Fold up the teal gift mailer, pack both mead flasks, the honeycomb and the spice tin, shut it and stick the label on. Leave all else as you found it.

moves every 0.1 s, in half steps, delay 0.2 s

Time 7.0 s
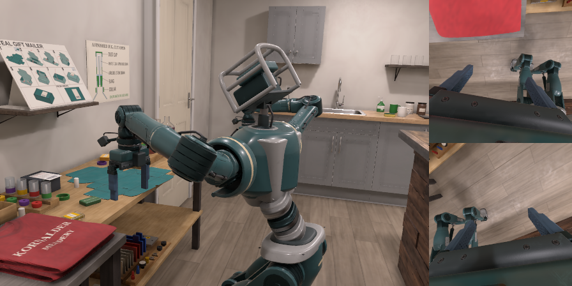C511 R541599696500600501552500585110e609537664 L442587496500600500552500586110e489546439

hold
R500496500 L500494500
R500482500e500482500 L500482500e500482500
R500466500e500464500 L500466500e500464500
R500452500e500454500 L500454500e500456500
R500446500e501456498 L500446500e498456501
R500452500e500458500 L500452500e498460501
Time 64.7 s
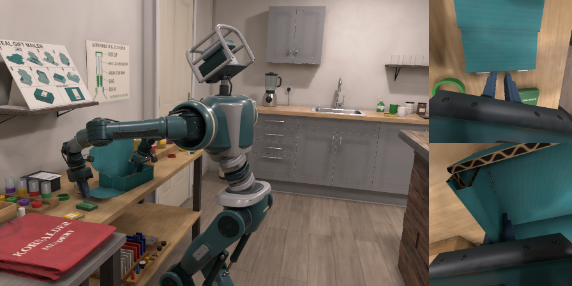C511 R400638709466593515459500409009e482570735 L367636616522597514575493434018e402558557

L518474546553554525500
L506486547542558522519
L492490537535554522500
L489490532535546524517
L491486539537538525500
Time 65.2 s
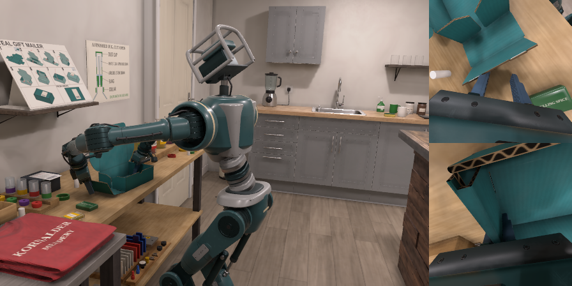C511 R400638709467593516458500409009e482570735 L368630625516587546533539414047e406561546

L492484544534532526508
L498482547531522529500e506510491
L504480553529512531500
L511482559523504531500
L516484562516500531496
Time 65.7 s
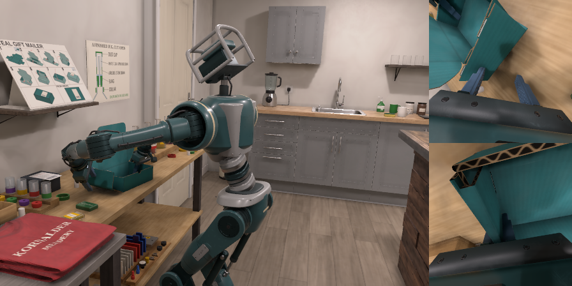C511 R400638709467593516457500410009e482570735 L368626636509574566498567425063e408565544

L518488563509500534500
L519490561503500534495e488480520
L519494559497502534500e480466536
L519500553488502536497e480470542
L517506544477500533500e482482551
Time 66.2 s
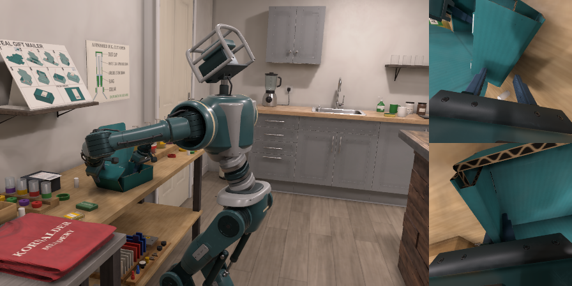C511 R399638709467593516458500409009e482570735 L372622652487569571475567430055e406562548

L511508534467494530497e482484559
L506514522458492532500
L501518513452494532497
L502524507452500524500
L502528499455502515497
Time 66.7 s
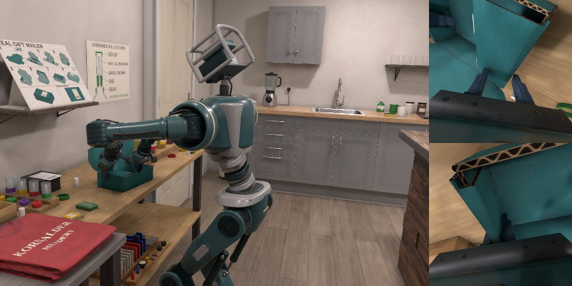C511 R399638709467593516458500409009e482570735 L375624660460582541462526411048e401557565

L506536491462504502500
L512542487471502492495
L513542483479500486500
L515542481484502483493
L509532484491500487495
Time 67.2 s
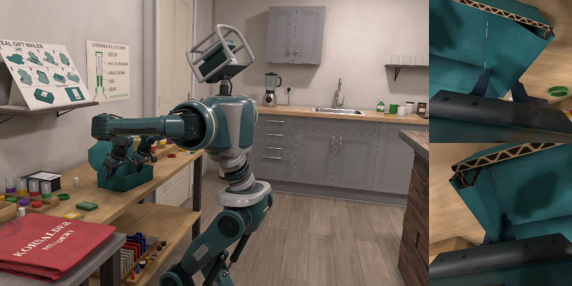C511 R399638709467593515459500409009e482570735 L378633657462591517460501408037e401556578

L507520489496500493487
L498508491
L494504490499500498469
L496504491
L496506491
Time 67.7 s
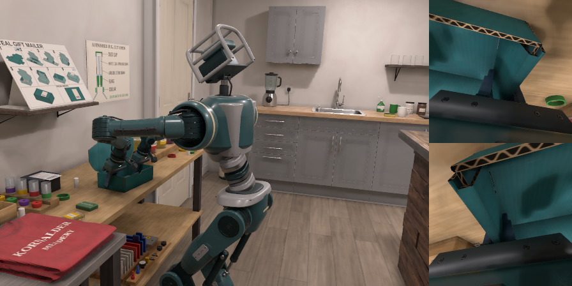C511 R399638709466593515459500409009e482570735 L379636655467593516460501408024e401557578

L496506491498500501500
L496506491498500499500
hold
L497508495
hold
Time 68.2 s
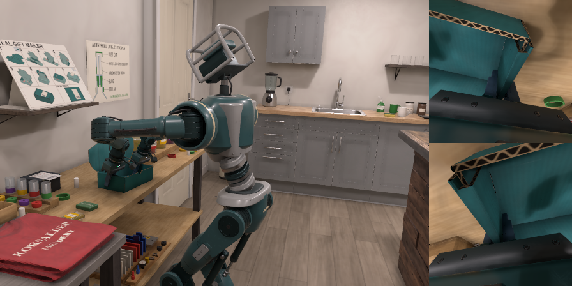C511 R399638708466593515459500409009e482570735 L378635654467593517460503408010e401557575

hold
L500512500
L502520501
L502530501500502500500
L502540501498502499500
L502552501496500501500
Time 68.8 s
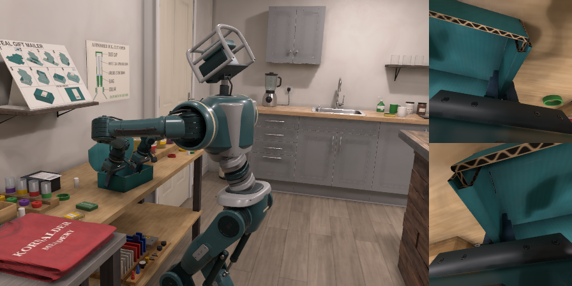C511 R399638708466593515459500409009e482571735 L378635653466593515460501408010e401557576

L503558503496502499500
L504552501497502497500
L504542501
L502522501499500498500
L502502501503500497500
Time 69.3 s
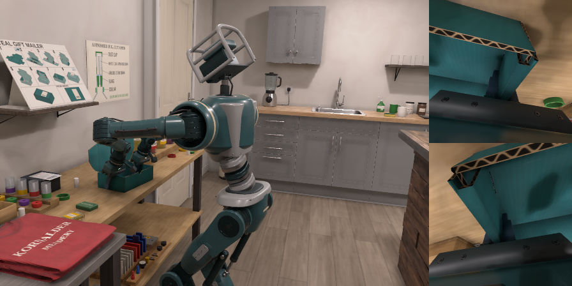C511 R399638709467593515459500409009e482571735 L378639654465593513460498408009e401559578

L502498501
hold
hold
R500500500500500500500 L501498502
hold
hold
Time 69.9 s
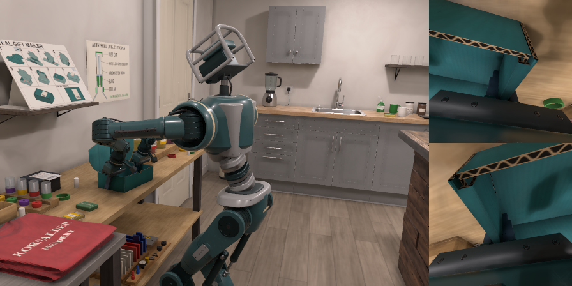C511 R399638708466593515459500409009e482570735 L378639653466593514461499408009e401559577

hold
R498502499500500500517 L499500502501502498517
hold
hold
L501500498
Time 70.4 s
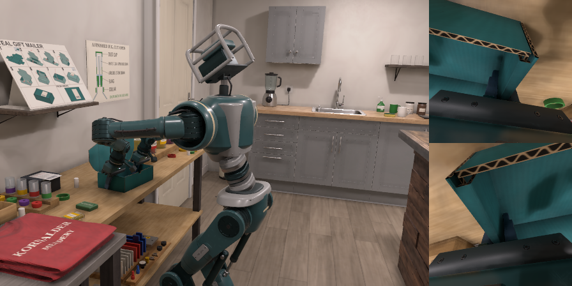C511 R399638708467593515459500409022e482570735 L378638654467593514460500408020e401559577

R507488498 L505488497
R519460493 L515456492
R528428489500500500500 L525426486
R535404485 L532406482
R547402496495510496540 L528412464501490498540
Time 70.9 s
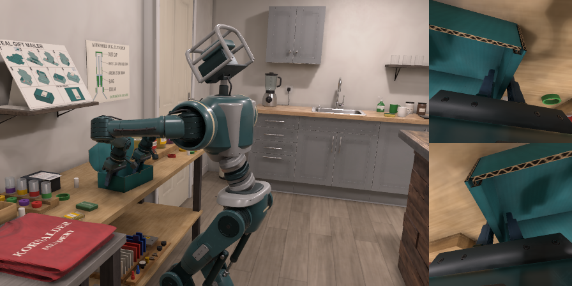C511 R403630707467593515459500409026e484567737 L381630652467593515460500408026e400554574

R566420524482538491540 L510440426499468489540
R584442550469564485540 L490470392498450479540e511482420
R594456565459582483535 L478490374499440475540e517492405
R599462570455588482500e554486523 L476500367497436472532e524498405
R600464573455590482500e605490535 L475504363497434472500e530502411
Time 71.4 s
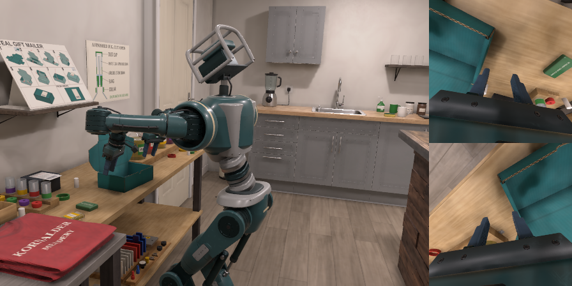C511 R422610714479597506426488434057e499559747 L383615631476597506490503401054e402547555

R604466576455590482500e618490530 L473506364499434473500e537508409
R604462576455592482500e621482520 L474506367506434477500e544508408
R597464570457586482500 L477512365510434478500e554512409
R583468562463576484500 L474512367514436479500e561512413
R562476548472556488500 L474514368516436479500e560512423
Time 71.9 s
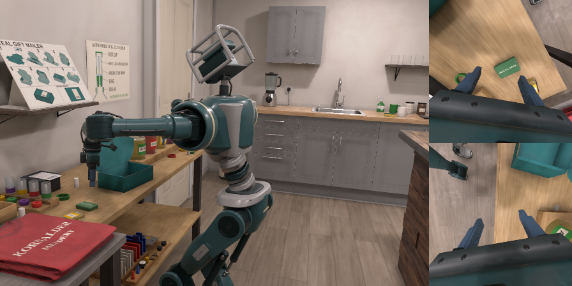C511 R448600733488597478401491514074e529555754 L377617595498600502550503413077e414549530

R533488523485530494500 L475518371516436479500e557510437
R509498506 L480528389513444481500
L487546426508466488500
L493550465504486495500
L499530489500496500500
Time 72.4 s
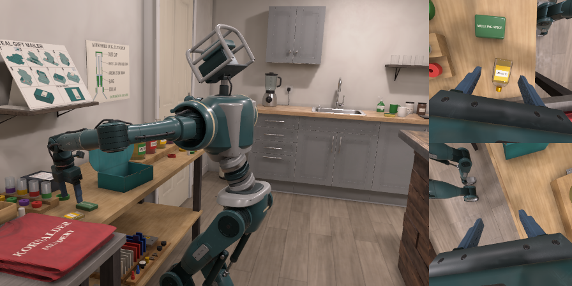C511 R457597739486594469408499540074e539554753 L371625564510598518587500450077e426552516

hold
L500500500
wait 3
L499500502
hold
L499500502
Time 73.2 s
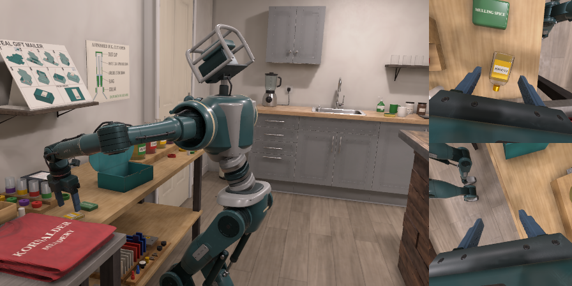C511 R457597739486594469408499540074e539554753 L371628563510598518587501451077e426553516

hold
hold
L502522494
L505544491
L504552493
L501544498
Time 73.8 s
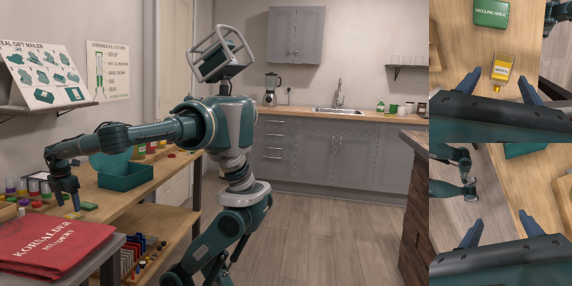C511 R457597739486594469408499540074e539554753 L371632563510598518587501451077e426554516

L500526500
hold
hold
L500498500500500500466
hold
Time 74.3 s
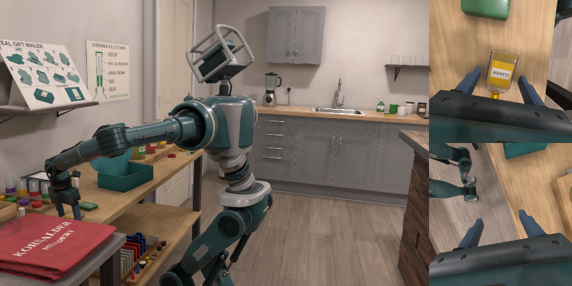C511 R457597739486594469408499540074e539554753 L371638562509598518587501451077e425555517

L500500500
hold
hold
hold
L500498500
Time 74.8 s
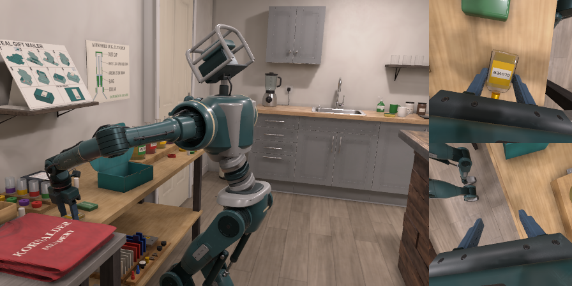C511 R457597739486594469408499540074e539554753 L371638562509598518587501451051e425555517

L500482500
L500462500
L498450499500500500490
L500452500
L500468500
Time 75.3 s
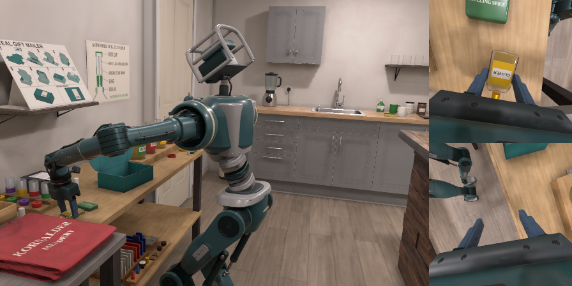C511 R457597739486594469408499540074e539554753 L371632562510598518587501451051e426554516

hold
hold
hold
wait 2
R530500510500528500500 L506494533500484500500
R562498523500560500500 L512488570500468500500
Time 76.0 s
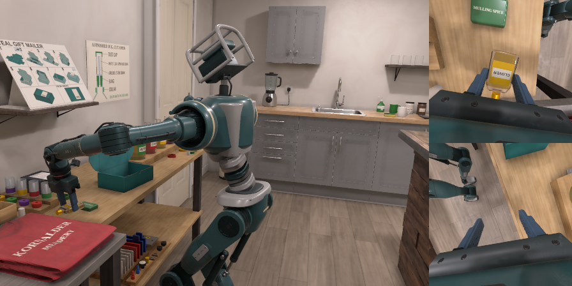C511 R457597739486594469408499540074e539554753 L371628562510598518587500451051e427553515

R585496531499582502500 L518480602500454500500e476492518
R591496533499590502500 L519478619502446501500e467488530
R595498532499594502500 L521478630502442501500
R597496533498596501500 L523478630500440500500
R596496535498596501500e603476420 L523478630500440500500
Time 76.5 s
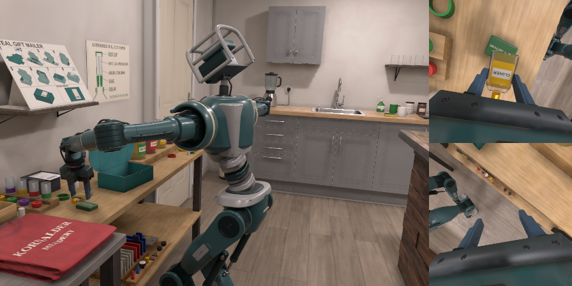C511 R478597747467594487458498591074e570548742 L375623589501598521600501491051e420551522

R596498535499594502500 L523478629502440501500
R596498535499594502500 L523478629502440501500
R596496535498596499500 L523478629502438499500e450488600
R594496534500596500500 L523478630502438499500e454484614
R594498534499596502500e536484437 L521480628500440500500e466484625
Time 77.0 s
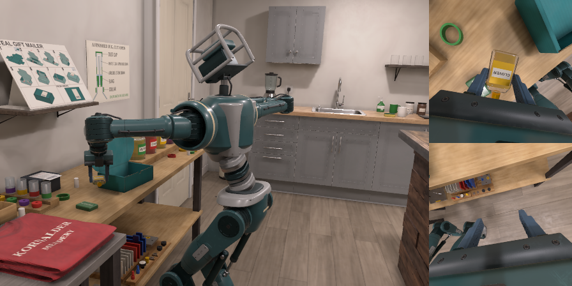C511 R504596756467593517545499589074e592540720 L381618624490598519589500545051e406549544

R596498535499596502500e527486447 L521484630500440500500e476490632
R598498537500596500500e517484459 L523490630502440501500e487494639
R596498535501596498500e509482474 L522494626502442501500e500498637
R596496535501596498500e504482485 L520502611502450501500e513506622
R598496535501596498500e497486497 L513532568502470501500e512520578
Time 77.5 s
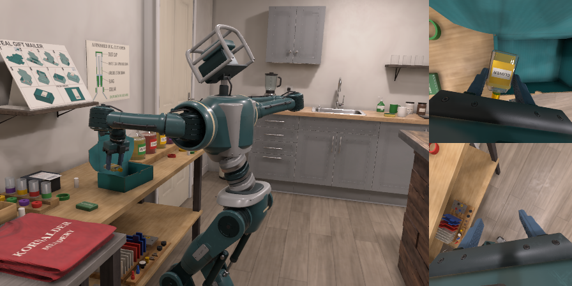C511 R530595765492593537598500521074e599536707 L387614659482598511553500585051e401547580

R596498535502596499500e492488506 L504564522502488501500e506534531
R596496535503596497500e492490512 L498578499e502542509
R596496535501596496500e488492520 L499576498e505540505
R596498535501596498500e487494524 L501560498
R596498535502596499500e487498525 L501542498
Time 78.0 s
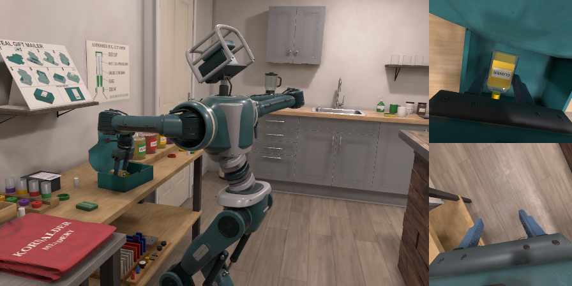C511 R559594775528592527571499430074e597533708 L388631668480598509540500592051e402555592

R596496535503596497500e483500533 L500530500
R594496534503594497500e483504533 L502526501500500500515
R587498532503586497500 L500516500
R574498526502572499500
R544498514501542498500
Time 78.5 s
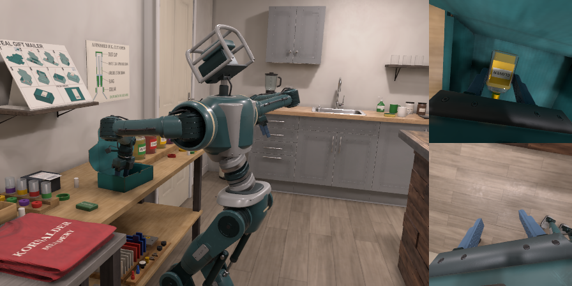C511 R582593783540592500500500400074e593533717 L388638668480598509540500592061e403559593

R515498504501514498500 L502492499
L507460496
L513424491500500500510
L517402482
L513402466e492442461
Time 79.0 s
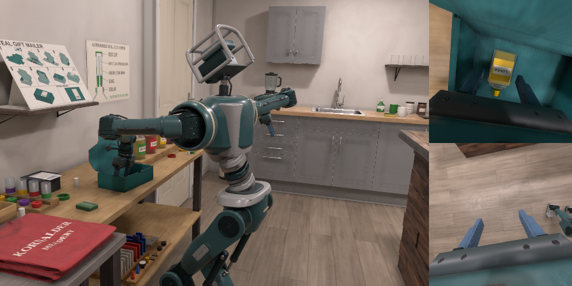C511 R587593785540591492481500402074e591534719 L390627666480598509540500592071e402555590

L496432424498502499500e490456421
L480470383e494474384
L472490360500504500500e503490358
L471492355e517494360
L471494355498504499500e531494363
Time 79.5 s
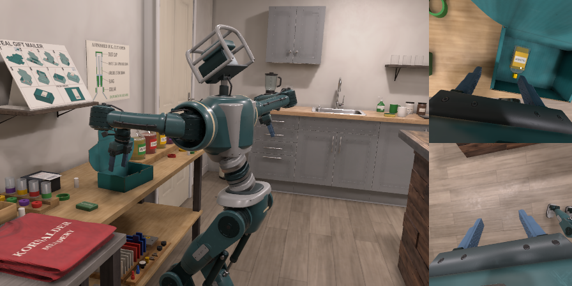C511 R587593785540591492482500402074e591534719 L388614644480598510542500591076e401546566

L472496358
L470492357498502499500
L472494360498502499500
L476494382498504499500
L482496408e552504431
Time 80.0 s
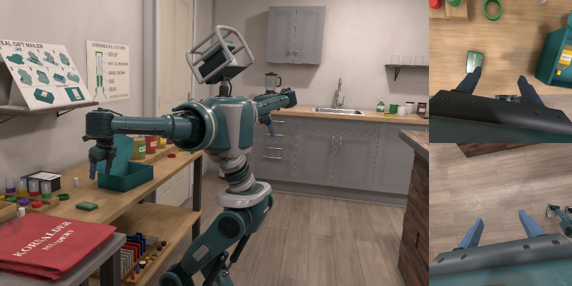C511 R587593785540591493482500402074e591534719 L381612606480598510544500590076e413547531

L489498447e527500468
Le509498490
hold
hold
R500500500
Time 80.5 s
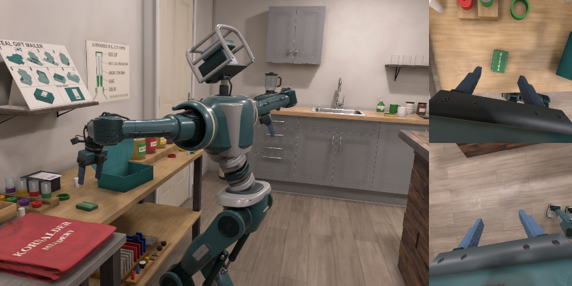C511 R587593785540591493482500402074e591534719 L379612594481598510546500589076e420547521

hold
R500496500 L500496500
R500484500e500486500 L500484500e500484500
R500468500e500470500 L500468500e500468500
R500456500e500460500 L500456500e500460500
R500452500e500458500 L500454500e500460500
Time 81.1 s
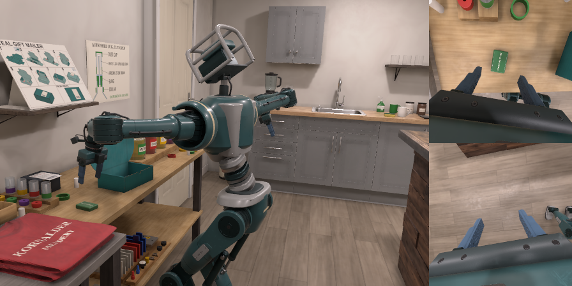C511 R587590785540591493482500402074e591531719 L379608594481598510545500589076e420544521

R500454500e500458500 L500454500e500458500
R502458501e500458500 L500456500e500456500
R500460500e500458500 L500458500e500458500
R500458500e500458500 L500458500e500458500
R500460500e500458500 L500462500e500458500
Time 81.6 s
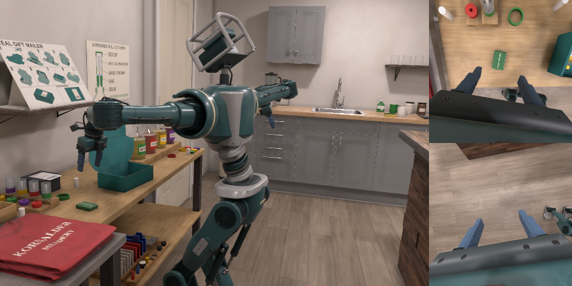C511 R587577785540591493482500402074e591519719 L379595594481598510545500589076e420532521

R500464500e500460500 L500466500e500460500
R500478500e500468500 L500478500e499466502
hold
hold
hold
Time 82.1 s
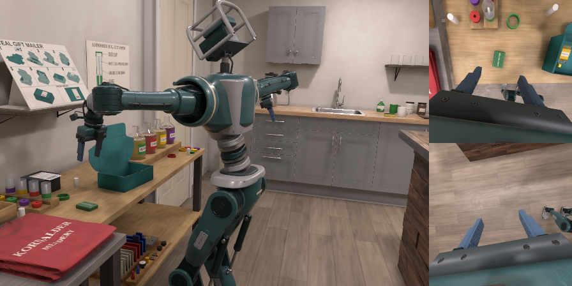C511 R588570785540591493482500402074e591511719 L379588594481598510545500589076e420523522

hold
L500498500
hold
B499498504
B497495509
B496492515
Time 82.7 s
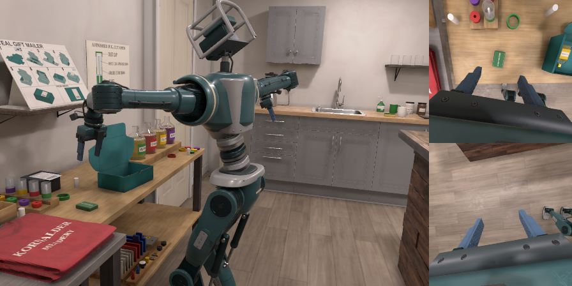C511 R587570785540591493482500402074e591511720 L379588593481598510545500589076e421524521

B495489520
B493486525
B491483530
B490481535
B490478540
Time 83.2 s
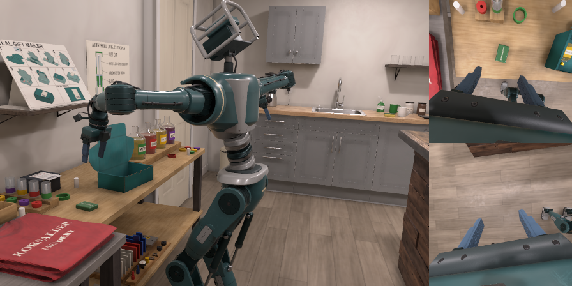C511 R578570796541591497491500400074e588511730 L389588586480598508537500593076e435524519

B489476545
B487473550
B486471554
B485469557
B485467560
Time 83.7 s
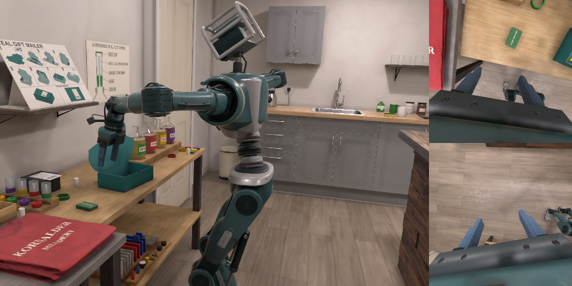C511 R559570813541591503507500400074e579511751 L406588575479598504521500598076e465524516

B484465563
R500500500 B484464566
B483462569
B482461571
B482460572
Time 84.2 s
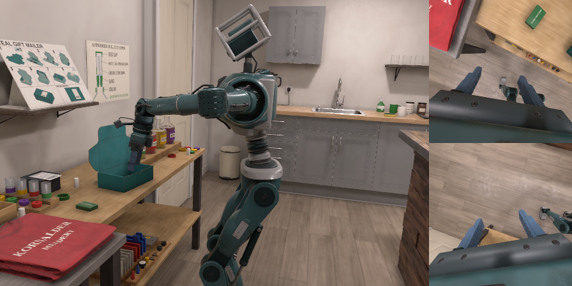C511 R527570832539591513531500405074e561511777 L435588564478598499497500600076e507524521

B482460574
B482459575
B481458576
B481458575
B481459575
